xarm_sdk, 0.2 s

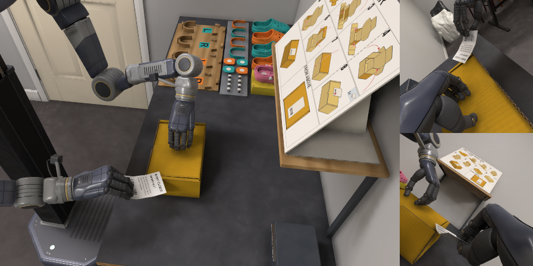R 386 -206 907, 70 26 -67, 63 23 75, 0, tips 16 30 122, 20 43 123, 4 45 124, -13 47 122, -27 49 109. L 472 0 882, -3 -1 -100, -1 100 -1, 34, tips 15 -22 124, 21 -72 125, 4 -71 125, -13 -72 122, -28 -74 109. Base. Camera 631 -633 1618, -9 67 -73, 99 16 2
right.set_servo_cartesian([386.2, -206.3, 907.1, 131.7, -0.1, 110.0])
right.set_gripper_position(0)
right.move_thumb(16.1, 29.9, 122.5)
right.move_index(20.0, 43.1, 123.0)
right.move_middle(4.0, 44.7, 123.6)
right.move_ring(-12.7, 47.0, 121.7)
right.move_little(-27.3, 49.3, 109.4)
left.set_servo_cartesian([472.0, -0.3, 882.3, -179.4, -1.7, -179.6])
left.set_gripper_position(305)
left.move_thumb(14.9, -22.1, 124.4)
left.move_index(21.1, -71.8, 125.0)
left.move_middle(3.9, -71.3, 125.1)
left.move_ring(-12.6, -72.1, 121.7)
left.move_little(-27.6, -74.5, 109.5)
base.move(0.0, 0.0, 0.0)

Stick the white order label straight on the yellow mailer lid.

right.set_servo_cartesian([386.9, -206.3, 906.8, 131.8, -0.1, 110.0])
right.move_thumb(16.1, 35.9, 122.0)
right.move_index(20.1, 41.0, 122.0)
right.move_middle(4.1, 43.4, 123.1)
right.move_ring(-12.7, 46.8, 121.7)
right.move_little(-27.2, 49.1, 109.4)
left.set_servo_cartesian([472.8, 0.2, 876.0, -180.0, -2.2, -179.5])
left.set_gripper_position(354)
left.move_thumb(15.0, -20.6, 124.5)
left.move_index(21.1, -71.1, 125.0)
left.move_middle(3.4, -79.8, 128.1)
left.move_ring(-12.6, -72.0, 121.7)
left.move_little(-27.6, -74.3, 109.5)
